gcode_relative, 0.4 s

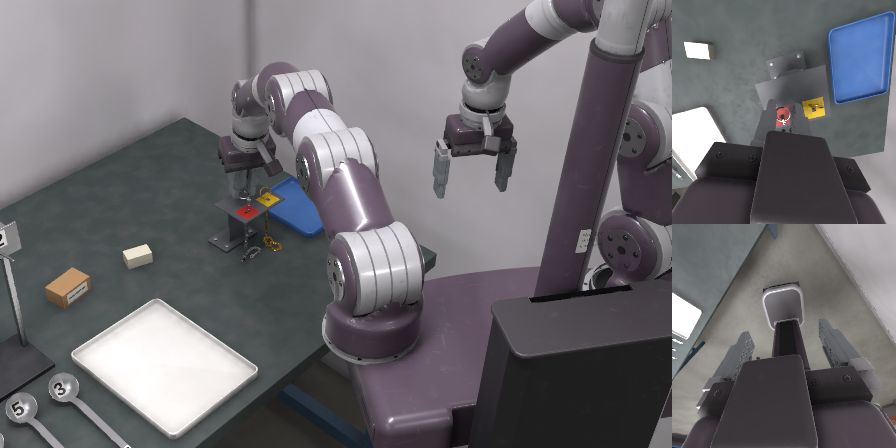R 347 -50 1195, 0 0 -100, 0 -100 0, 94. L 650 278 1012, 18 8 -98, 19 -98 -4, 23. Camera -795 469 2065, 76 -20 -61, -22 -97 4

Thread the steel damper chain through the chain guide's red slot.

T2 G91 G1 X0.7 Y0.4 Z-19.7 A-0.5 B1.3 C0.8 S0.0
